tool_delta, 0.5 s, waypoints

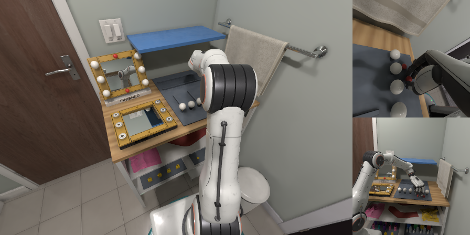R 239 545 660, -1 100 -1, 99 1 -12, 17, tips 22 47 176, 34 85 178, 9 85 178, -14 59 82, -31 59 74. Base. Head -20 45. Camera 584, 0 71 71, 100 0 0

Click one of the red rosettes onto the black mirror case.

R467446453500499489485t500504499i499500499m500498499r500499503l501498503 B500500500 E500500
